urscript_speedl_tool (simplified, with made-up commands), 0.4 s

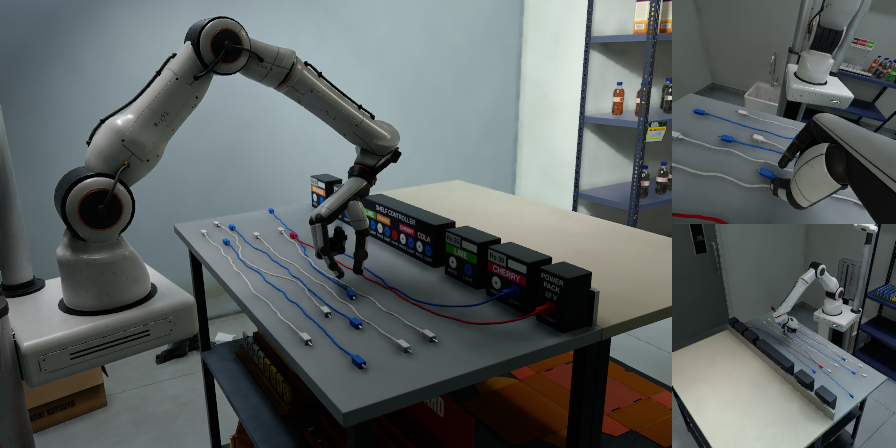R 8 437 1169, 17 93 -33, -94 5 -33, 7, tips 21 46 177, 22 87 178, 9 62 105, -14 57 93, -30 55 84. Base. Camera 492, -1 28 96, 100 4 0

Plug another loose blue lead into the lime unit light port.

speedl(in_tool([0.022, 0.013, 0.065, 0.00, 0.00, 0.00]), a=5)
rq_move(241)
set_thumb([0.000, 0.000, 0.000])
set_index([0.000, 0.000, 0.000])
set_middle([0.000, 0.000, 0.000])
set_ring([0.000, 0.000, 0.000])
set_little([0.000, 0.000, 0.000])
set_base([0.000, 0.000, 0.000])
